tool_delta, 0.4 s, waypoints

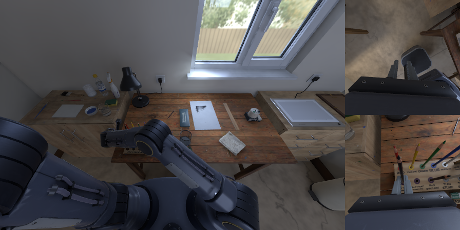R -303 677 394, 0 82 57, 100 0 0, 7. L -472 497 -23, 0 100 0, 64 0 77, 23. Base. Head 0 50. Camera 781, 0 77 64, 100 0 0

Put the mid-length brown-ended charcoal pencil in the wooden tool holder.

R479500509501519500493 L500499500 B500500500
